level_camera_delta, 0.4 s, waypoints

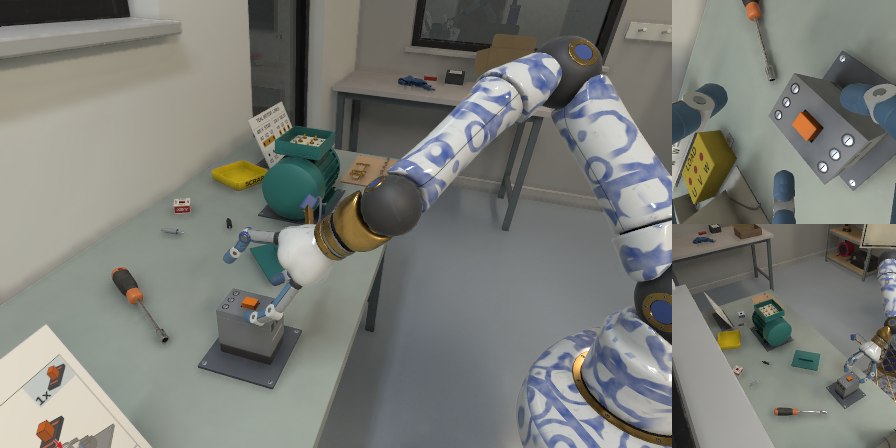R -99 397 497, -72 67 20, 64 74 -20, 88, tips 0 -52 147, 45 26 147, -45 26 147. Base. Camera 536, 3 50 87, 100 -6 0

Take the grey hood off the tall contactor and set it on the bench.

R480560505500500500501t500500500i500500500m500500500
